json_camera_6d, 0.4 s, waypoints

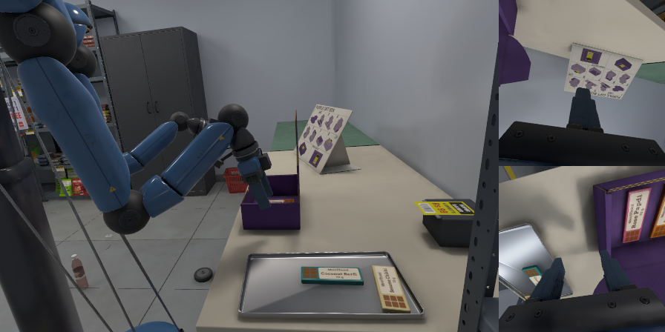R 43 85 759, 37 89 27, 15 -35 93, 58. L -61 -124 1173, 93 21 32, -26 -25 93, 0. Base. Camera 1222, -9 -95 -28
{"right": {"position": [0.043, 0.085, 0.759], "rotation": [-0.917, 0.301, 0.262, 0.151, -0.346, 0.926], "gripper": 0.058}, "left": {"position": [-0.061, -0.124, 1.173], "rotation": [-0.275, 0.944, 0.179, -0.261, -0.253, 0.931], "gripper": 0.000}, "base": [0.000, 0.000, 0.000]}

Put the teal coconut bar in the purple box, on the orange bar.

{"right": {"position": [0.065, 0.122, 0.676], "rotation": [-0.932, 0.263, 0.247, 0.162, -0.307, 0.938], "gripper": 0.058}, "left": {"position": [-0.061, -0.123, 1.173], "rotation": [-0.276, 0.944, 0.179, -0.262, -0.253, 0.931], "gripper": 0.000}, "base": [0.000, 0.000, 0.000]}
